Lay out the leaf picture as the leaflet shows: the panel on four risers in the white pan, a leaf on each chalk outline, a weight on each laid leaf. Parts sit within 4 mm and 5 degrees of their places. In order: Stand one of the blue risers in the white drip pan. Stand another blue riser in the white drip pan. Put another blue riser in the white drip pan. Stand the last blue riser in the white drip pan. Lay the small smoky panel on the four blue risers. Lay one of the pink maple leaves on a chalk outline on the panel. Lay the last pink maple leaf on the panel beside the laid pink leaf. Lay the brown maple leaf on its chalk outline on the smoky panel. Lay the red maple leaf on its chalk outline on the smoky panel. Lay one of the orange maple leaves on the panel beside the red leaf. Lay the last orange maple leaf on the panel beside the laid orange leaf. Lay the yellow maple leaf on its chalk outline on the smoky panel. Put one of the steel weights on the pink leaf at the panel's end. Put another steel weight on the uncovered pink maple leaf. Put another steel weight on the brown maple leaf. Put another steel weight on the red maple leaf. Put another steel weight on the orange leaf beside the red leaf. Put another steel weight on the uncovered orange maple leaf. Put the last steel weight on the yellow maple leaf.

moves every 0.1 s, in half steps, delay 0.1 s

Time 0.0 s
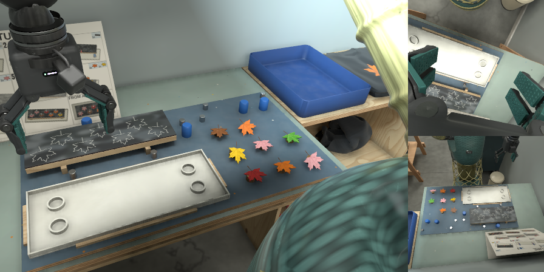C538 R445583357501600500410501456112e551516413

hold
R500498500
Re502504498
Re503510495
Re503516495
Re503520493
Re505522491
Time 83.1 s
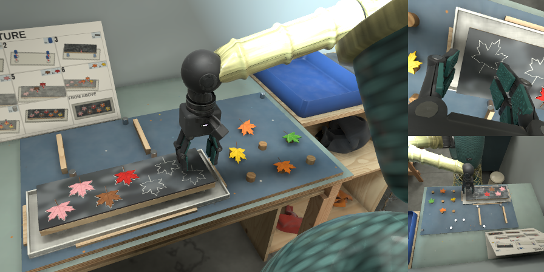C538 R503639409499600502406500467063e619551425

R602504520502502500500
R602506522502502500500
R602506522502504500500
R602506522502504500500
R600506522504502499500
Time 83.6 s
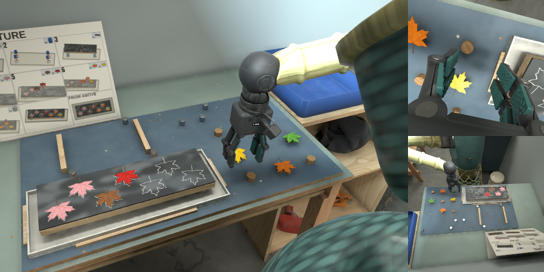C538 R532640415498600504405499470063e651561417

R600506522504504497500
R596506521502504498500
R585506518502502500500e588562453
R556514512
R527520506
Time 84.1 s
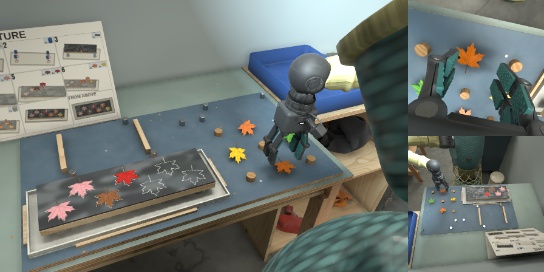C538 R555643419497600506404499472063e676576405

R507514505
R500504500
hold
hold
R498506500502500498500
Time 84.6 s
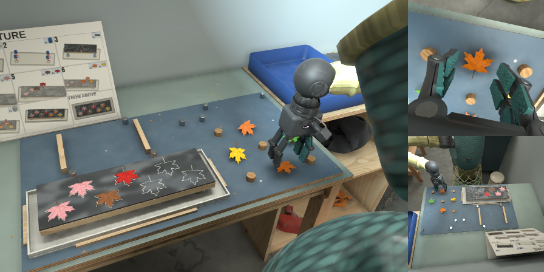C538 R556645420498600506404500472063e677577404

R498514500
R496522503502498498500
R498526502
R500522500
R500514500
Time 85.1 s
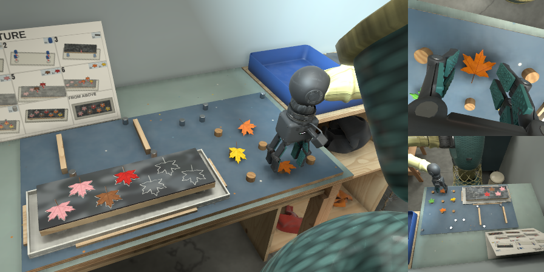C538 R556650420499600507404502471063e675577406

hold
hold
R500500498500500500484
hold
hold
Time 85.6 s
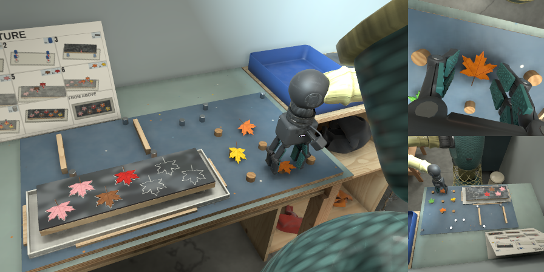C538 R556651420499600507404501471053e675578406

hold
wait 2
R498486498
R490472497
R464464487
R436464479500498498500
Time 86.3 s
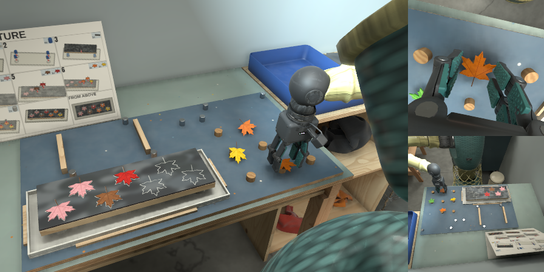C538 R554647420499600507404501471053e672574408

R415472472498496498500
R404480467e402446546
R402486465498498502500
R402488465498498502500
R400486466498498502500
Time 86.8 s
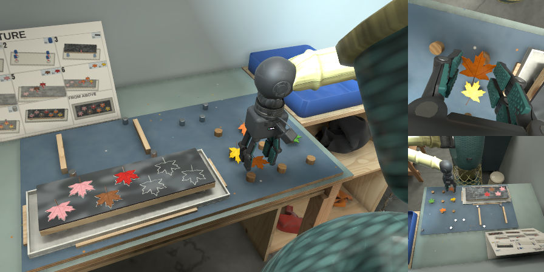C538 R530641411500600507405502469053e644557419

R400484466498496502500
R402484467
R402488467498498502500
R400486468498498502500
R400486468498498502500
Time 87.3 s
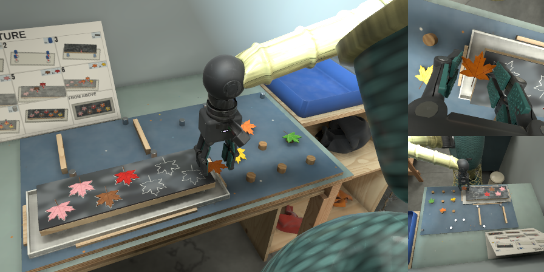C538 R502637402500600505406501467053e613547424

R400486466498496502500
R402488467
R407494469498498502500
R419504473
R451516485
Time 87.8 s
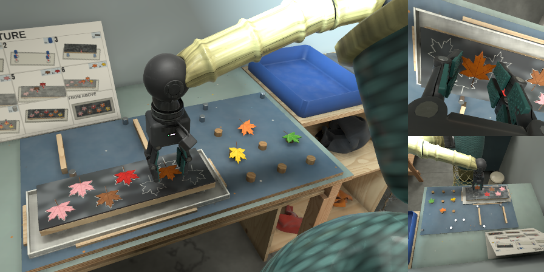C538 R476634393499600504407501464053e585543424

R481524495
R498516500
R500506502
hold
hold
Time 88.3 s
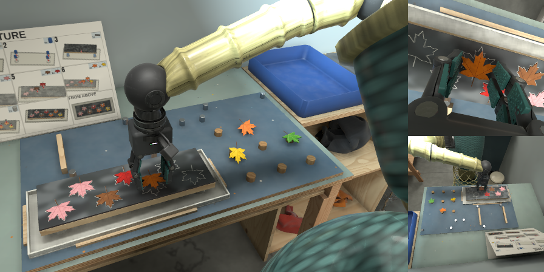C538 R471638392498600504407500464053e582544425

R500506500500500498500
R502516500502500498500
R500518500
R500514498500500500510
hold
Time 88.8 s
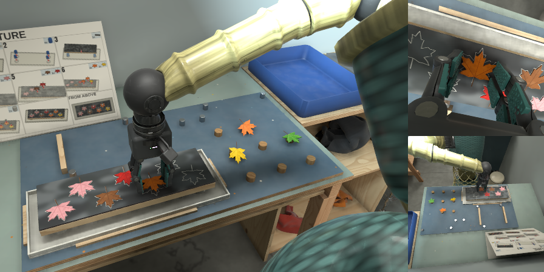C538 R471641392499600505407501464053e580545425

hold
R500500500
hold
hold
R502486500
R507474505500498498500
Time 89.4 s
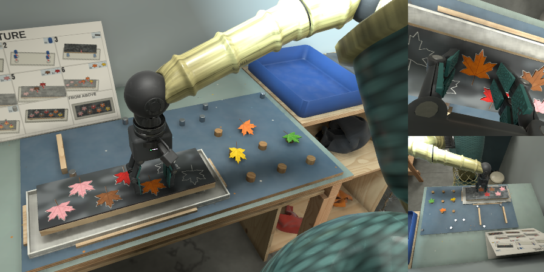C538 R472641392499600504407501464063e581545425

R526470529502496498500
R548476552503494495497
R564488568505492493497
R571500575505490491500
R572506577505490491500
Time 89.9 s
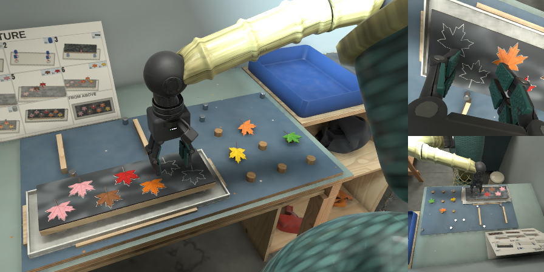C538 R485636406504600507409506458060e597546426

R573506576505490491500
R573504576505490491500
R572504577505490491500
R572504577507490491500
R573504576507492491500
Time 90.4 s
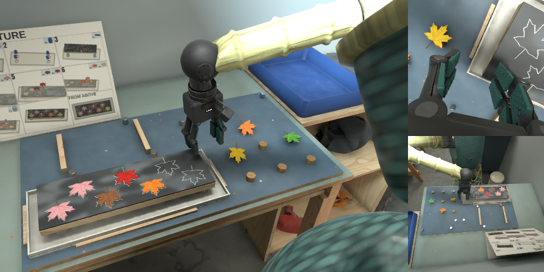C538 R506637428510599511415514450060e617551426

R573504576507492491500e562522495
R572504579505490491500
R572506579505490491500
R572504577507490491500
R567510571507492491500
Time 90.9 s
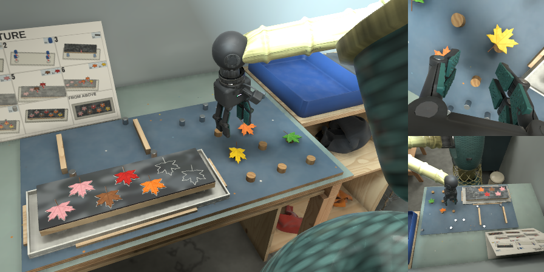C538 R526639449516597516421522443060e634556423

R557518563505494491500
R538526539503496493500
R516526516
R503518504502498500500
hold
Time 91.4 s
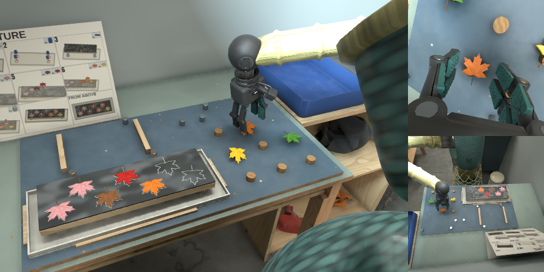C538 R535645458519596519424526441060e639560423

hold
hold
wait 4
R498512502497502496500
R501524504495502495500
R503526506
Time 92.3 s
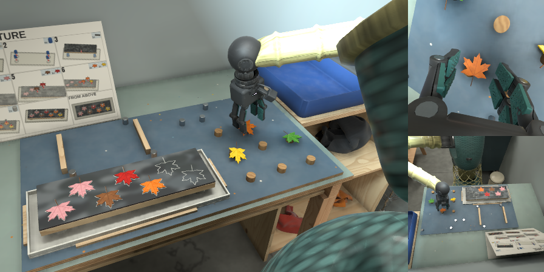C538 R535647458520596518424527441060e637561424

R505522503
R502512502
R500504500
hold
R500498498500500500484
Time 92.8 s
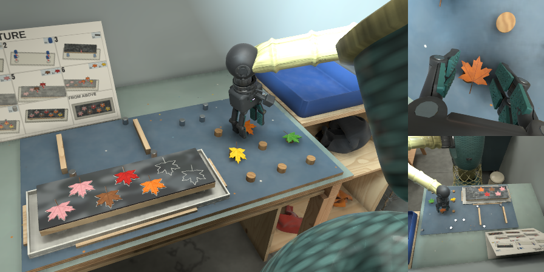C538 R536650459521596517424527441060e637562425

hold
hold
hold
R500500500
hold
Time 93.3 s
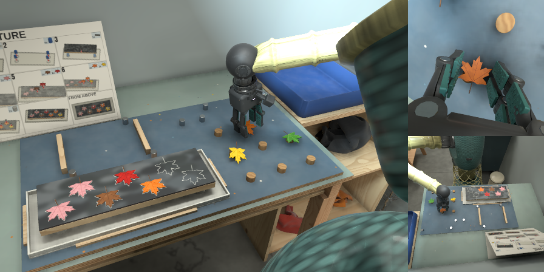C538 R536650459521596517424527441050e637562425

hold
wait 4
R500488500
R497472496e503496495
R483454482496502501500
R465448467492506499500
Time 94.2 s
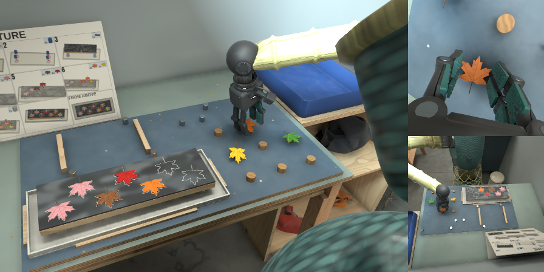C538 R535646459521596517424527441050e637561424

R442462448488510500500
R426480434484512502500
R421490430480512503500
R421492428480512503500
R421490428480512503500
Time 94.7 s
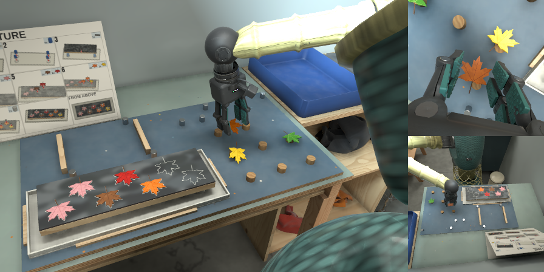C538 R517638443520598501418518446050e620555427

R421490428480512503500
R421490428480512505500
R421490426482512505500
R421490428482512503500
R421492428480512503500
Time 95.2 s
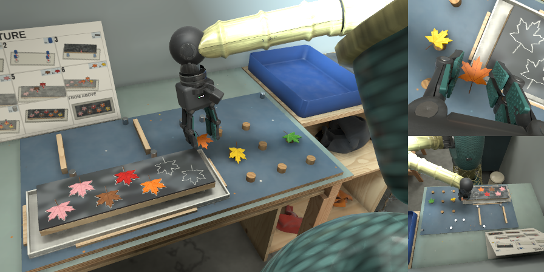C538 R496636423517597483412508453050e601553429

R426492432480512505500
R435494441484510504500
R456506460490508503500
R477518481494504503500
R493516493
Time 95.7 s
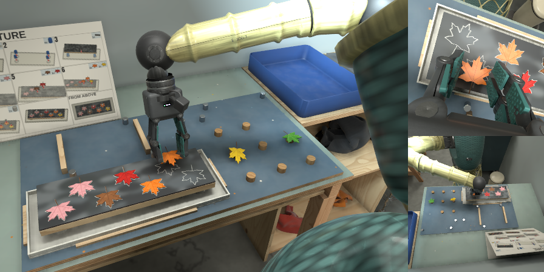C538 R479635408513594469408500461050e589556431

hold
hold
hold
R502508500502500498500
R502514498504500497500
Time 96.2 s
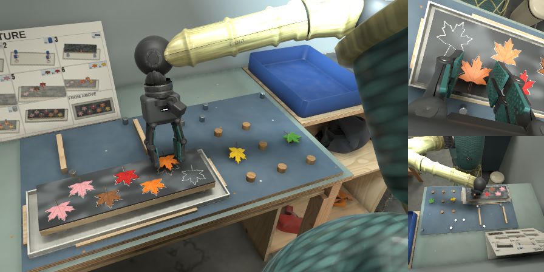C538 R479637407513594469408499461050e589556431

R500516498
R500512498502500500510
R500508500
hold
hold
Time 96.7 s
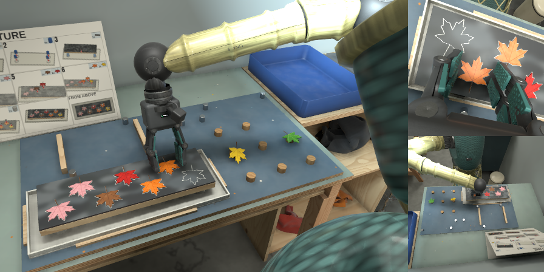C538 R479640407514595470408501461060e588557432

hold
hold
R504486501
R513476504503502504500
R538484515505506509500
R564496527508508515500
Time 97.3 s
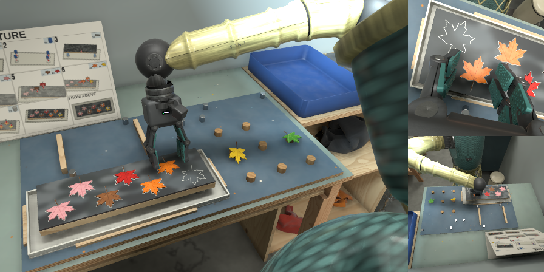C538 R481637408511595472408500462060e595556431

R584504539513510518500
R590506540515510520500
R592508539513510522500
R592508539513512522500
R593508541513512520500
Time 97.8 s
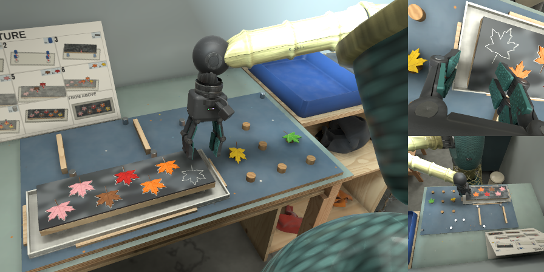C538 R505639419490598483406485470060e633562426

R590508540515510520500
R582508537515510518500
R573508532512510516500
R546516522508506511500
R520520509
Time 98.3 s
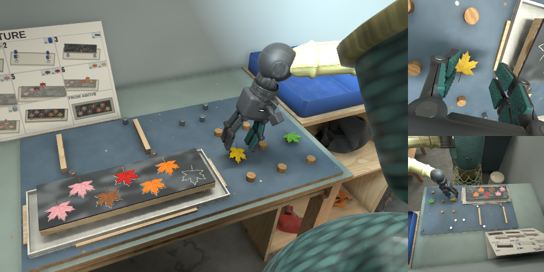C538 R528642429471596497407471477060e664574414

R503514504
hold
R500500498
hold
hold
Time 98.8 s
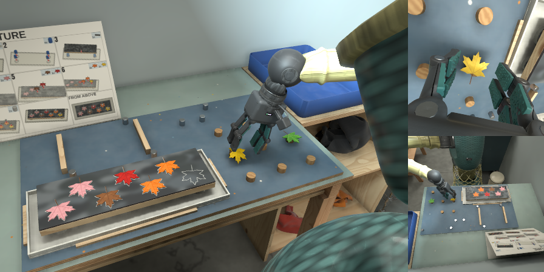C538 R530644430471596498407471477060e665575414

hold
R498506498500502500500
R496514499500504498500
R492522499
R490526499502502498500
